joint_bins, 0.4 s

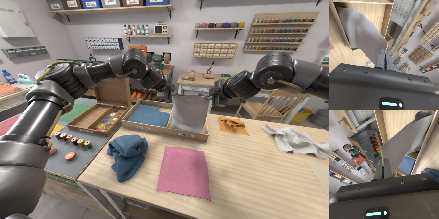R joints 106 27 -87 97 -61 -19 59, 682 -83 1171, 68 37 -63, -68 0 -73, 3. L joints 106 29 -87 97 -59 -17 57, 684 95 1171, 68 -38 -63, 68 0 73, 3. Torso joints 733. Base. Camera 137 20 1447, 80 19 -57, 23 -97 0

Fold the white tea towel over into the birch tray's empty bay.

115 125 124 110 146 123 106 0 115 124 124 110 145 123 106 1 128 128 128 128
